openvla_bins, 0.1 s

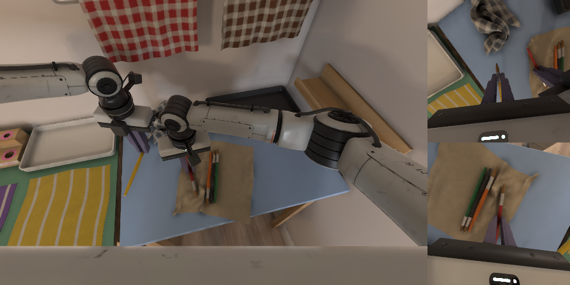R -77 84 614, -1 56 83, -96 21 -15, 11. L -218 17 583, 0 56 83, 99 12 -8, 11. Base. Head 0 56. Camera 573, 0 -56 -83

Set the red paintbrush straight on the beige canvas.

128 127 126 128 128 128 10 128 128 128 128 128 128 11 128 128 128 128 128
